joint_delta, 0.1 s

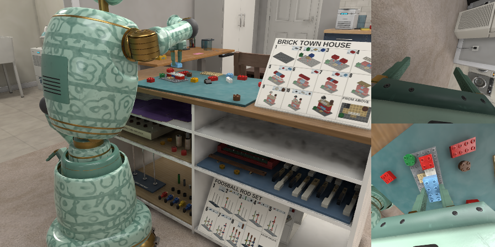R joints 117 0 -94 56 137 -113 18, 620 9 885, -1 -1 -100, 96 -26 -1, 30. L joints -15 0 3 63 114 81 17, 18 392 361, -43 63 -64, -4 70 72, 110. Torso joints 161. Base. Camera -648 -1021 1148, 74 57 -36, 60 -80 -1

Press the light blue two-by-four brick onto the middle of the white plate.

R490481505474485505477471 B500500500
